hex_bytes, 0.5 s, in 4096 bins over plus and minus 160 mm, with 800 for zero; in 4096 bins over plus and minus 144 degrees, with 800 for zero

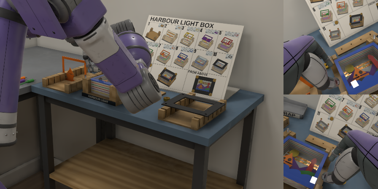R -43 408 1335, -20 97 17, 59 -2 81, 17, tips 15 24 125, 15 69 126, 6 43 74, -10 40 66. L -166 406 1434, 22 97 -14, -63 3 -77, 17, tips 15 -24 124, 15 -69 125, 6 -43 74, -10 -40 66. Base. Camera 503, 1 34 94, 100 -2 0

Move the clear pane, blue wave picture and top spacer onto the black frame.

7D07F492C800800800D058008008008008008008008008008008008007CF80B92A800800800D10800800800800800800800800800800800800800800800
